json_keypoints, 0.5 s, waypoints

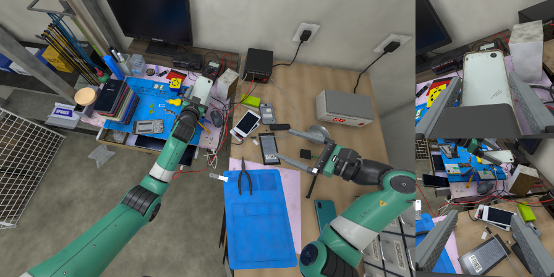R 492 -158 192, 31 80 -52, 95 -26 17, 80. L 642 192 115, 93 12 -35, 4 -97 -23, 73. Base. Camera 253 19 663, 34 12 -93, 34 -94 0
{"right": {"points": [454.5, -253.3, 253.5, 444.2, -144.5, 183.2, 539.3, -170.6, 199.8]}, "left": {"points": [530.2, 177.4, 157.0, 643.5, 147.1, 104.1, 639.7, 237.3, 125.6]}, "base": [0.0, 0.0, 0.000]}

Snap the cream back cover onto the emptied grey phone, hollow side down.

{"right": {"points": [454.6, -253.5, 253.4, 444.3, -144.6, 183.0, 539.4, -170.8, 199.7]}, "left": {"points": [519.5, 187.5, 187.9, 641.3, 161.5, 159.1, 637.4, 226.0, 218.8]}, "base": [0.0, 0.2, 0.000]}
